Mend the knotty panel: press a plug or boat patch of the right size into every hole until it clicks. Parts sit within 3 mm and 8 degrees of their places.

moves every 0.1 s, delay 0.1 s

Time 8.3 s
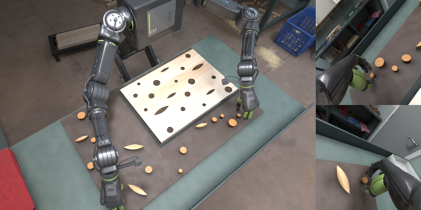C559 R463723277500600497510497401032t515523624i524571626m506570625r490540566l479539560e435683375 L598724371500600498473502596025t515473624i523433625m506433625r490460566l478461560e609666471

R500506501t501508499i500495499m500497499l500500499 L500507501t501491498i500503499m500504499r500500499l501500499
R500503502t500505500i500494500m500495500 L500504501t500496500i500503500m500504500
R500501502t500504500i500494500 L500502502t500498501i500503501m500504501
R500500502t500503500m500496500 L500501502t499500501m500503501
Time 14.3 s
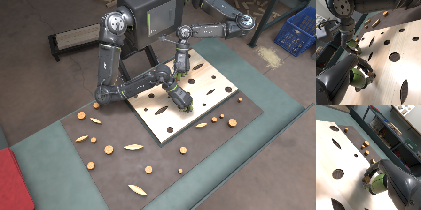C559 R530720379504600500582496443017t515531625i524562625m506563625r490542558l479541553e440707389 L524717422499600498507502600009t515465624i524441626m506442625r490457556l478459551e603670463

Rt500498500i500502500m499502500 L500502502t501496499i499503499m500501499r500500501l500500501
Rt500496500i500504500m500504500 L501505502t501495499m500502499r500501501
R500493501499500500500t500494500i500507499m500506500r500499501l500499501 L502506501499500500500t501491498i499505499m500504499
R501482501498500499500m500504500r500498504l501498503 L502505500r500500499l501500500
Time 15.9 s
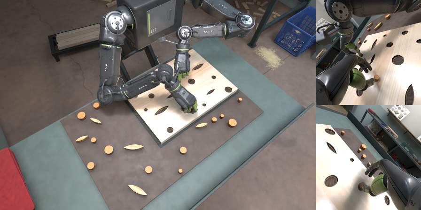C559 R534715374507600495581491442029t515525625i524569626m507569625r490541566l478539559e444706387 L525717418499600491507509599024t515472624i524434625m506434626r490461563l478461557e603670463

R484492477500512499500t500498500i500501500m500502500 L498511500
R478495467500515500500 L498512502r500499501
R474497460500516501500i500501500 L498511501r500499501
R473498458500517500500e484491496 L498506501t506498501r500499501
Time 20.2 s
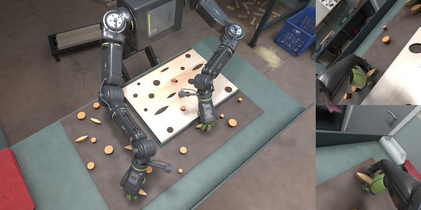C559 R479725286499600497454497411019t515530624i524564626m507565625r490541566l478539559e450688375 L551727358500600497473503596010t516464623i524439625m506440625r490460565l479461559e587669448

R500479503500496500500t503525491i498487496 L501480503500498500500i497516494m499515493r500500497
R501474506500492500500t503525490i498486495m500489495r500500497l501500497 L502474506500496500500t503472487r500500497l501499498
R503474515500490500500t503526489i498485495r500500497 L505474515500495500500t503474488i498515494m500513493r500500497l501499498
R506478526500488500500t503525490i498486495m500489496l500500498 L508479525500494500500t503476490i499514495m500512494r500500497l500500498
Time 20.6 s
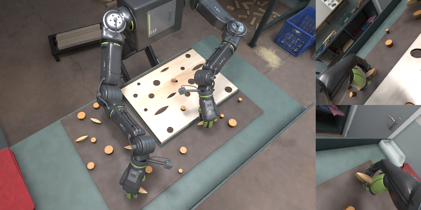C559 R479716288500600497461497408016t515533623i523563625m506564624r490540562l479539556e446688375 L551718359500600497470503595008t515463623i523439625m505441625r490460561l479460555e590664449

R510485537500487500500t503523491i498487495m499490496r500500497l500500498e475509508 L512485536500493501500t502478491i499513496m500511495r500500497l500500498
R513492546500487500500t503521492i498488496m499491496l500501498 L515490544500493500500t502480492i499512496m500510496l500500498
R513497550501487500500t503519494i498489497m499492497r500501497l500501498 L516495547501494500500t501481493i498510496m500509496r500499498l500499498e525498527
R513498550501487500500t502517494i499490497l500501498 L516499548501494500500t501484494i498509497m500508496e523499528
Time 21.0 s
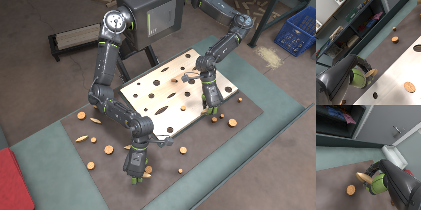C559 R484711305500600496479496402016t515533623i523563625m506564624r490540559l479540553e435693380 L557712375500600497460503592009t515464623i524440625m506440625r490460558l479460553e601663459

R513498550501487500500m500493498 L516500548501493500500t501485495i499508498m500507497l500499499e523500531
R513499550501487500500t502515495i499490497r500501499l500501499 L516501547501493500500t501486495r499499499l500499499e520501531
R513499549501487500500i498491497 L514501540501494500500i499508497e516500527
R513499549501487500500m500493497r499501499 L511501532501494500500i499507497r499499499e511499520
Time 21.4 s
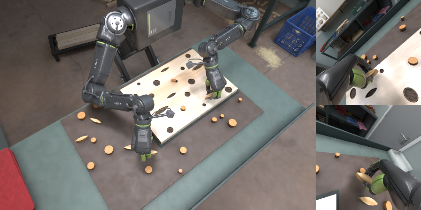C559 R490711326500600496499496400016t515532624i524563625m506564625r490542557l478541551e427697385 L565712395501600497451503587009t515464624i524440625m506440625r490459557l478459551e610663472

R514500550501487500500t502514495m500494497r499501499 L507505523501493500500t501487495m500506497r500498499
R513500549501487500500 L505508515500493500500t501486495m500507497
R514500549501487500500t502516495i499490497m499493498 L503510508500495500500t502484494i498508497m500508496
R513500549501487500500t503521493i499489496m499492497 L501510504501497500500t502481493i498509497m499509496
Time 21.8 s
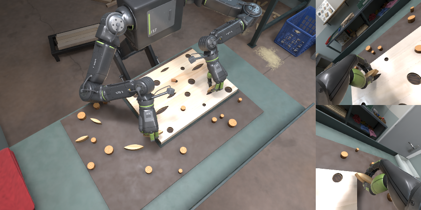C559 R496711350501600496521496402016t515532624i523563625m506564624r490543556l478542551e425700388 L568716404501600497442503582009t515464624i524440625m507440625r490457556l478459551e612665476

R514500550501487500500t503523491i499487495m499490496 L500506502
R513500548501487500500 Lt502480493m499509496
R511500542501487500500t503523492i498487496m500490496 Li498510497
R508500533501487500500t503522492e501502502
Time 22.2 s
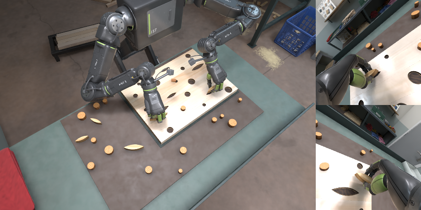C559 R502711368501600497538496408016t515532623i524563625m506564624r490543556l478542551e426704390 L568717405501600498441502581009t515464624i524440625m506440625r490457556l478459551e612666476

R506504524500487500500e495499502 Lt502482493
R504507515500488500500t502520493i498489496m500491497 Lt502484494i499509497m500508497
R502509509501490500500t502518494m500492497 Lt501485495m500507497
R500509504501494500500t502516495i498490497m500493497 Lt501486495i499508497
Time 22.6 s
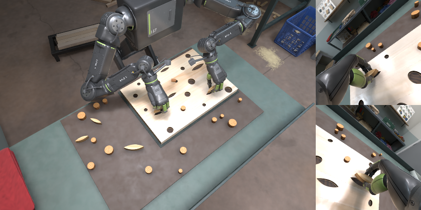C559 R504714377501600497555497416016t515532624i524563625m506564625r490543556l478542551e423703392 L568717405501600498441502581009t515464624i523439625m506440625r490457556l478459551e612666476

R500505501500497500500t502515496i498491498 Lt501487495
R500501501t502515496i499492498m499494498 Li499507497m500506497
Lt501487496i499506498
Rt502513496i499493498m500495499 Lt502484495i499508498m499507497
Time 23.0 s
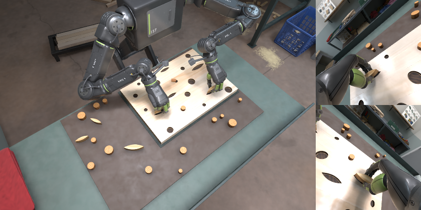C559 R504716377501600498558497419017t515532624i524563625m506564624r490543556l478542551e421703393 L568717405501600498441502581009t515465624i524440625m506440625r490457556l478459551e612666476

Rt502511497i499494498m500496499 Lt502481493i498509497m499509496
Rt502509497
Rt501508498i499495499m500497499 Lt502482493i499510496
Rt501507498 Lt502483494i499510497m500509497
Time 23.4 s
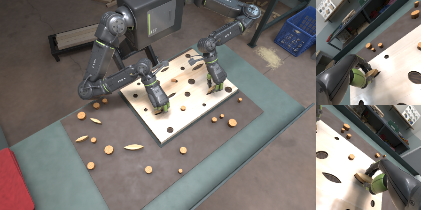C559 R504716377501600498558497419017t515531624i524563625m506564625r490543556l478542551e421703393 L568717405501600498441502581009t515464624i523439625m506440625r490457556l478459551e612666476

R500499501500501500500t501510497i499494498
R500502501500504500500t501509498 Lt501484494i498509497m500508497
R500504501500507500500i499495498 Lt501486495i499508497
R500505500t502510497i499494498m500496498 Lt501488496i499507498m500506497
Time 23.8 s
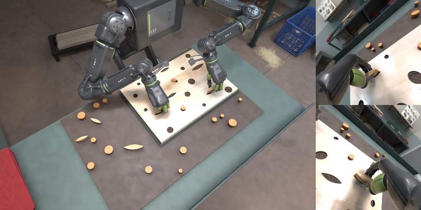C559 R504717377501600498553497416017t515531624i524563625m506564625r490543556l478542551e422705393 L568717405501600498441502581009t515464624i524440625m506441625r490457556l478459551e612666476

R499505499t502511497 Lt501489496i499506498
R499504500 Lt501489497
R500504501t501509498i499495499m500497499 Lm499505498
R500503502t500503500i500498500m500499500 Lt501488496
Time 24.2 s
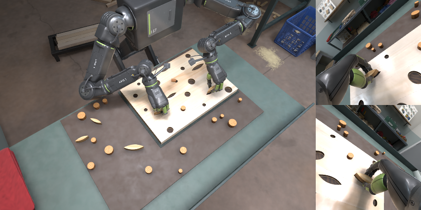C559 R504720377501600498553497415017t515531624i523563625m507564625r490543556l478542551e421705394 L568717405501600498441502581010t515465624i524440625m506441625r490457556l478459551e612666476

R500501502t500499500i500501500m500501500 L500500501499500500500
R500499501t500497500i500503500m500503500 L499502501498502500500t501489496i499505498
R500497501t500495500i500505500m500505500 L498505501498503501500
R500487500498500499500 L500505500499502501500
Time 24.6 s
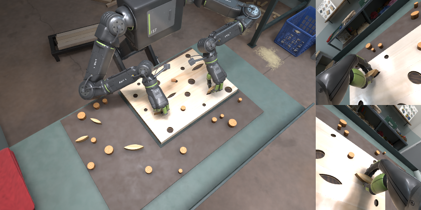C559 R504720377501600498553497415022t515529624i524565626m507566625r490543556l478542551e421705394 L567718404501600497443503582010t515465624i524440625m506441625r490457556l478459551e612667477

R501479498496500498500t500496500m500501500r500500503l500499501 L502504500500501500500t501485495i499508498m500507497
R505486492496500497500i500501500m499500500r500499504l501498505 L501504501t502482494i499509497m500508496
R508498488496500498500r501497504l500499504 L500504501t501486496i499507498m500506498
R506506491r500499505l500499503 L500503501t500496499i499502499m500502499
